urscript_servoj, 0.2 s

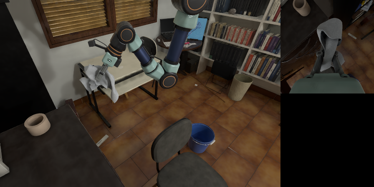R joints 11 4 144 0 -112 -168, 385 -73 1336, 58 -12 -81, -35 -93 -12, 7. Torso joints 594. Base. Camera 450 560 1719, -31 -72 -62, -92 40 -1
servoj([0.1847, 0.0760, 2.5071, -0.0081, -1.9543, -2.9343])
rq_move(235)
set_torso([0.594])
set_base([0.000, 0.000, 0.0000])

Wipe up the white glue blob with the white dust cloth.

servoj([0.1884, 0.0764, 2.5070, -0.0063, -1.9547, -2.9339])
rq_move(243)
set_base([0.000, -0.026, -0.0520])
